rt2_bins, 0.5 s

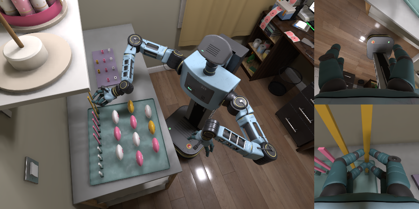R 598 -400 152, 77 -49 -42, -54 -84 0, 7, tips 19 -11 130, 19 12 130, -19 6 130, -19 -5 130. L 345 223 140, 0 0 -100, 0 -100 0, 112, tips 19 66 131, 19 -66 131, -19 -66 131, -19 66 131. Base. Camera 791 285 1157, -38 -35 -86, -71 70 3

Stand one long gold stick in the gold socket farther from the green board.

0 125 125 157 128 128 128 255 128 128 128 128 128 128 128 128 128 128 128 128 128 128 128 128 128 128 0 128 128 128 128 128 128 128 128 128 128 128 128 128 128 128
